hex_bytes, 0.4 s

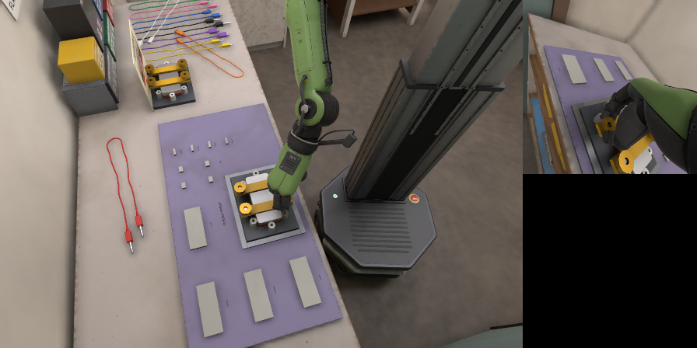R 64 659 325, 0 100 -1, -57 -1 -82, 17, tips 10 30 124, 26 60 124, 11 63 125, -10 42 56. Base. Camera 728, 0 86 51, 100 -1 0

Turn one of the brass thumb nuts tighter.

8008077EE84581DEACFB681B8137F07FB80D80D800800800800800800800800800
